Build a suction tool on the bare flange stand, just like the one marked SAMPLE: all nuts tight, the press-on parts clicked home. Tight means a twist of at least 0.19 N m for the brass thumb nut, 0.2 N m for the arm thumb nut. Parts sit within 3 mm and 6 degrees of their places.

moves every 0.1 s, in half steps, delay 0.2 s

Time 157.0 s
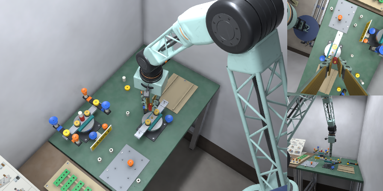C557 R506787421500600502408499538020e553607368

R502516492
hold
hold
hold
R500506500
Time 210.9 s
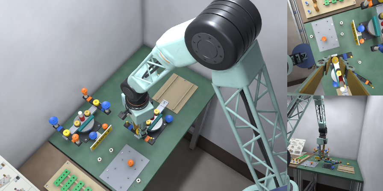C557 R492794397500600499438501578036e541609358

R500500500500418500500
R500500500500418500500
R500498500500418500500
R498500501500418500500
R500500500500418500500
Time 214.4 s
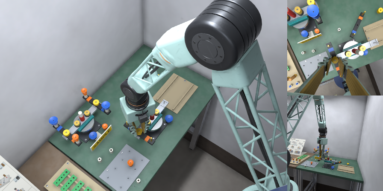C557 R493794397500600500592500539027e541609358

hold
R500500500500534500500
R500500500500570500500
R500500500499584498500
R500500500499582498500
R500500500500582500500
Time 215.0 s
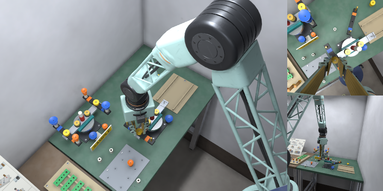C557 R493794397500600500600500508027e541609358

R500500500500582500500
R500500500499582498500
R500500500499582498500
R500500500499584498500
R500500500499584498500
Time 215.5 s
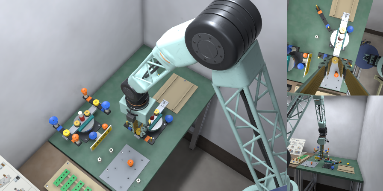C557 R492794397500600499577500437027e541609358

R500500500499582498500
R500498500499582498500
R500498500499582498500
R500498500499584498500
R500498500499584498500
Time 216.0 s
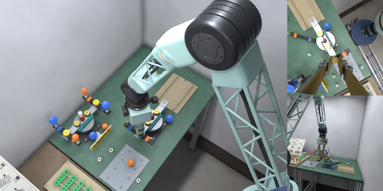C557 R492794397500600500512500401027e541609358

R500498500500582500500
R502498499500582500500
R502498499500582500500
R500498500500582500500
R500498500500584500500
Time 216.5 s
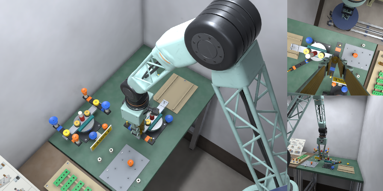C557 R492794397500600500439500421027e541609358

R500498500500584500500
R500498500499582498500
R500498500499582498500
R500498500500582500500
R500498500500582500500
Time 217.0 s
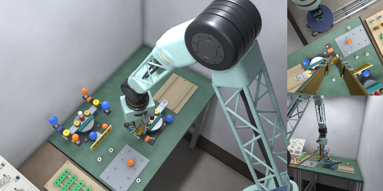C557 R492794397500600499401500485027e541609359

R500498500500582500500
R499498498500584500500
R499498498499582498500
R500498500499582498500
R500498500500582500500
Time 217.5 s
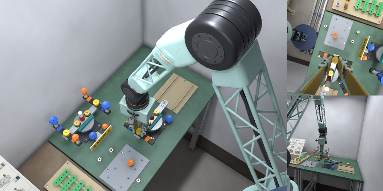C557 R493794397500600500415500552027e541609358

R500498500500584500500
R500498500500584500500
R500498500500582500500
R500498500500582500500
R500498500500580500500
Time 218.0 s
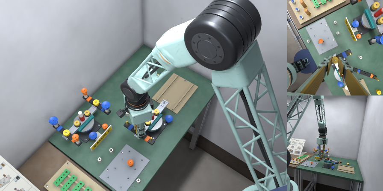C557 R493794397500600500475500597027e541609358

R500498500500562500500
R500498500500540500510
R500498500500518500509
R500498500500506500500
hold
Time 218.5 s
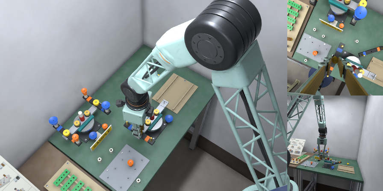C557 R493794397500600500537500593029e541609358

R500500500500498500500
R500500500500472500500
R500500500500440500500
R500500500500422500500
R500500500500418500500
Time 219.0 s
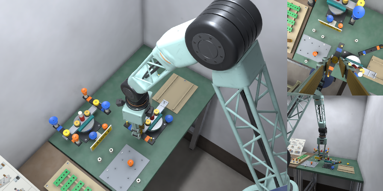C557 R493794397500600500525500597036e541608358

R500500500500420500500
R500500500500420500500
R500500500500420500500
R500500500500418500500
R500500500500418500500
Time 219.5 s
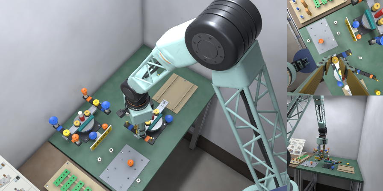C557 R493794397500600500459500591036e541608358

R500500500500420500500
R500500500498420501500
R500500500498420501500
R500500500500420500500
R500500500500420500500
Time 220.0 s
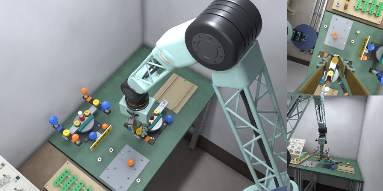C557 R493794397500600499408500538036e541609358

R500500500500420500500
R500500500500420500500
R499500498500418500500
R500500500500418500500
R501500502500420500500
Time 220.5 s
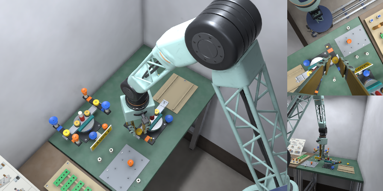C557 R493794397500600499406500465036e541609358

R500500500501420502500
R500500500501420502500
R500500500500420500500
R500500500500418500500
R500500500500416500500
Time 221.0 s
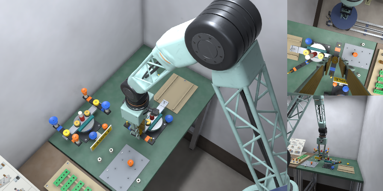C557 R493794396500600500455500411036e541609358

R500500500500416500500
R500500500500416500500
R500500500500416500500
R500500500498416501500
R500500500498416501500
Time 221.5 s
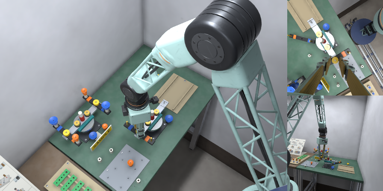C557 R493794397500600500538499408036e541609358

R500500500500416500500
R500498500500426500500
R500500500500450500500
R500502500500474500500
hold
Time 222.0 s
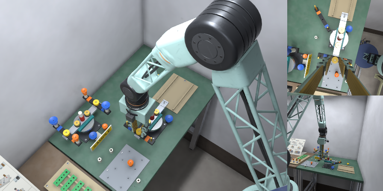C557 R492794397500600499590499456036e540609358

R500500500
hold
R500500500500500500479
hold
R500500500
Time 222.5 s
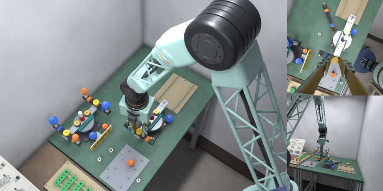C557 R493794396500600499593499463036e540609358

hold
hold
hold
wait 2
R500498500500534500500
R500498500500570500500
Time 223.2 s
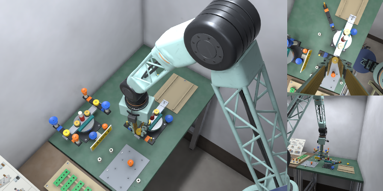C557 R492794397501600499593499463027e540609358

R500498500500584500500
R500498500500582500500
R500498500500582500500
R500498500500584500500
R500498500502584499500
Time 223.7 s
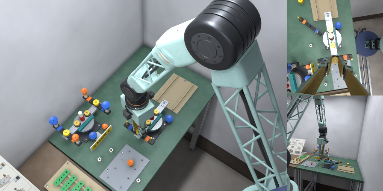C557 R492794397500600499553499415027e541609359

R500498500502584499500
R500498500500584500500
R502498499500584500500
R502498499500582500500
R502498499499582498500
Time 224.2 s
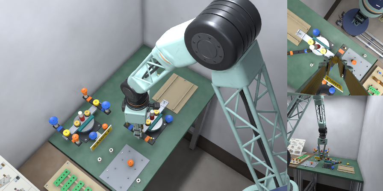C557 R492794397500600499478499403027e541609358

R502498499499584498500
R502498499500584500500
R502498499500584500500
R502498499499582498500
R500498500499582498500
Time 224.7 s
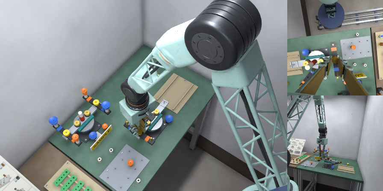C557 R492794397500600500412500452027e541609358

R500498500499584498500
R500498500500584500500
R500498500500582500500
R500498500499582498500
R499498498499584498500
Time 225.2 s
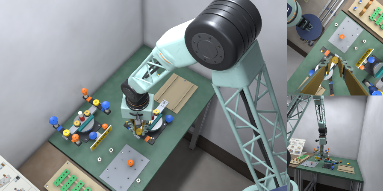C557 R493794397500600500404500527027e541609358

R499498498499584498500
R500498500500584500500
R500498500500566500500
R500498500498544501500
R500498500500522500500
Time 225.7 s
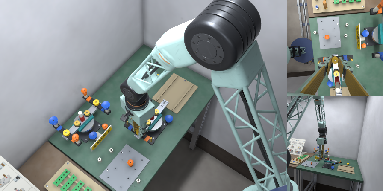C557 R493794397500600500444500583027e540609358

R500498500500510500500
hold
hold
hold
hold
R500496500
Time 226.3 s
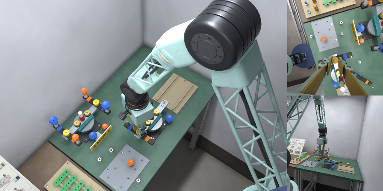C557 R493794397500600500451500587027e540609358

hold
hold
R500496500500504500510
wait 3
R501494502
R499478506
R493462519500496500494
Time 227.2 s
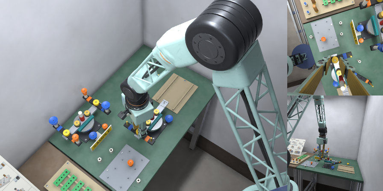C557 R492793397500600500452500588037e541608358

R481458547500488500500
R470466573500472500500
R461482596500454500500
R457496605500440500500
R456508611502434499500
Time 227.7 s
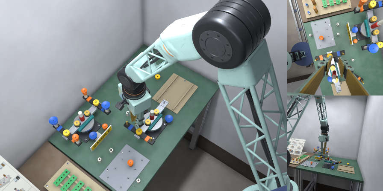C557 R488784408500600500440500580031e543609361

R460524602503438501500
R468560582504452502500
R478592558504468502500
R489608527504484502500
R496602508
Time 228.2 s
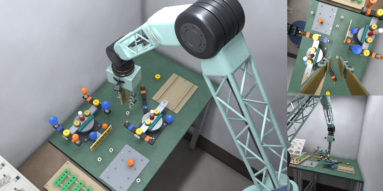C557 R478792433501600498409501541031e533623379

R500584500
R502560499
R502532499
R502512499
R500504500
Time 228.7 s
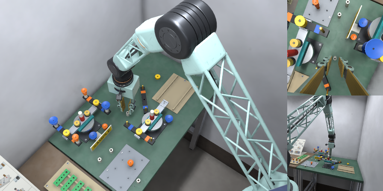C557 R477813435500600499407501537031e526633387

hold
hold
hold
hold
hold
hold
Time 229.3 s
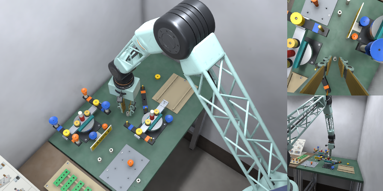C557 R477814435500600500407500537031e525633387

R500502500
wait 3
R500514500
R500526500
R500530500
R500522500
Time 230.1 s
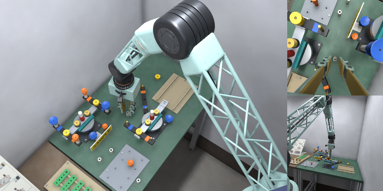C557 R477816435500600500407500537031e524635388

R500512500
hold
hold
R500500500502500499476
hold
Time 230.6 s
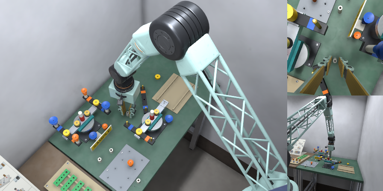C557 R477820435500600500407500537031e523637389

hold
hold
hold
hold
hold
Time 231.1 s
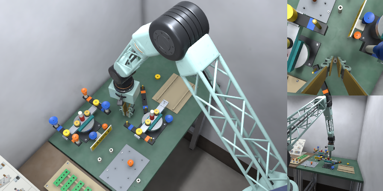C557 R477821435500600500407500537015e523637389

hold
R500480500
R500456500
R502422499
R502404499498494501500
R501400494497470499500
R499408488499446498500
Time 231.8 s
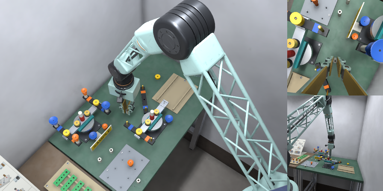C557 R477809435500600501407499537015e529628383

R499420477499430498500
R503428464499424498500
R504448449499422498500
R504466435499422498500
R505484425499424498500
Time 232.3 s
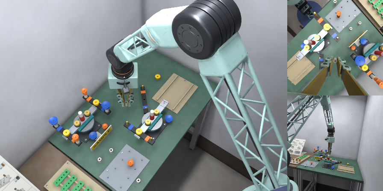C557 R477788430499600501401499490015e536618373

R503496421499428498500
R504506427499448498500
R504506442497472499500
R504506466497488499500
R501506487
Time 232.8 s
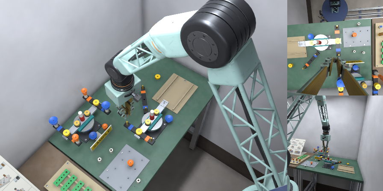C557 R479785410499600502428501430015e539610359

hold
R499500503497502499500
hold
R500500500
hold
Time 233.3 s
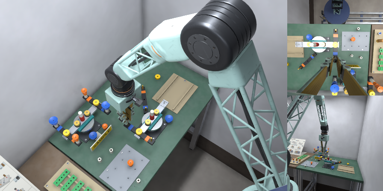C557 R479785407500600501430500428015e539610359

R499502498
R500504500
R500508500
R500510500
R500512500
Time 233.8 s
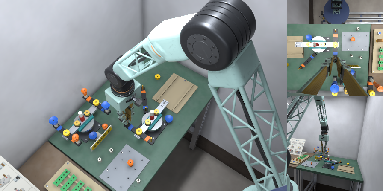C557 R479786407500600501430500428015e538610360

R500512500
R500510500
R500510500
R500510500
R500510500
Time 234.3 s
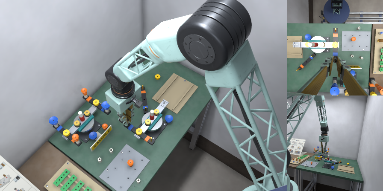C557 R479789407500600501430500428015e536612361

R500510500
R500510500
R500512500
R500512500
R500512500
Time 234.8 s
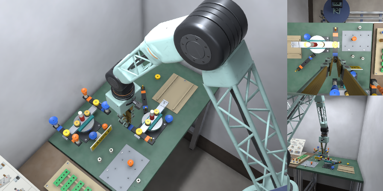C557 R479792407500600501430500428015e535613362

R500510500
R502508499
hold
R500502500
R500502500
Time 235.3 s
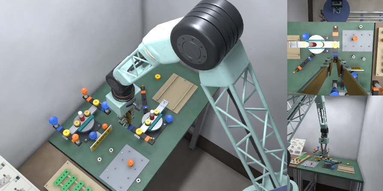C557 R479794407500600501430500428015e534614363

hold
hold
R500502500500500500510
R500502500500500500508
hold
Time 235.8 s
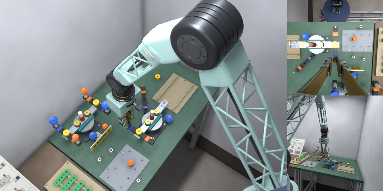C557 R479794407499600501430500428015e534614363

hold
hold
hold
R499488498
R498468497
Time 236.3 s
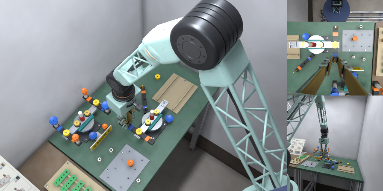C557 R479794407499600501430500428024e534614363

R484448484500496500507
R464438461500492500500
R441450436499484498500
R423478414499472498500
R423526417499468498500
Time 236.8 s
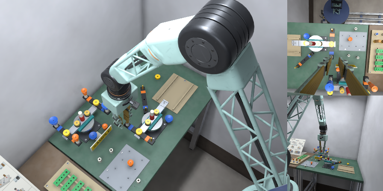C557 R474783401499600501433500426031e537610357

R440570432497472499500
R463604460497482502500
R482622483
R497612495
R500592500
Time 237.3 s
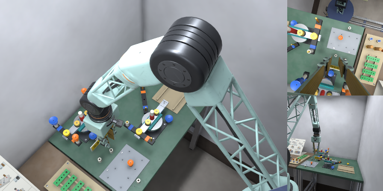C557 R459800384501600501451501413031e518619352

R503560501499500503500
R502530499
R500510500
R500502500
hold
